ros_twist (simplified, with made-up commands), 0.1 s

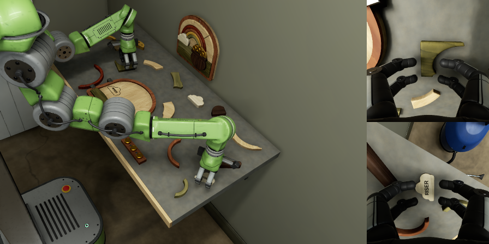R 498 -507 23, 0 0 -100, -87 -50 0, 40, tips 18 -28 130, 18 28 131, -18 28 130, -18 -28 130. L 579 196 22, 0 -3 -100, 24 97 -3, 40, tips 18 28 131, 18 -28 131, -18 -28 131, -18 28 131. Base. Camera -46 -928 984, 47 51 -72, 80 -59 10

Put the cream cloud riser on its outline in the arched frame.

right_twist: {linear: {x: 0.000, y: 0.000, z: 0.000}, angular: {x: 0.00, y: 0.00, z: 0.00}}
right_gripper: {position: 0.040}
right_thumb: {thumb_x: 0.000, thumb_y: 0.000, thumb_z: 0.000}
right_index: {index_x: 0.000, index_y: 0.000, index_z: 0.000}
right_middle: {middle_x: 0.000, middle_y: 0.000, middle_z: 0.000}
right_ring: {ring_x: 0.000, ring_y: 0.000, ring_z: 0.000}
left_twist: {linear: {x: -0.013, y: 0.005, z: -0.030}, angular: {x: -0.25, y: 0.12, z: 0.00}}
left_gripper: {position: 0.040}
left_thumb: {thumb_x: 0.000, thumb_y: 0.000, thumb_z: 0.000}
left_index: {index_x: 0.000, index_y: 0.000, index_z: 0.000}
left_middle: {middle_x: 0.000, middle_y: 0.000, middle_z: 0.000}
left_ring: {ring_x: 0.000, ring_y: 0.000, ring_z: 0.000}
cmd_vel: {linear: {x: 0.000, y: 0.000}, angular: {z: 0.00}}
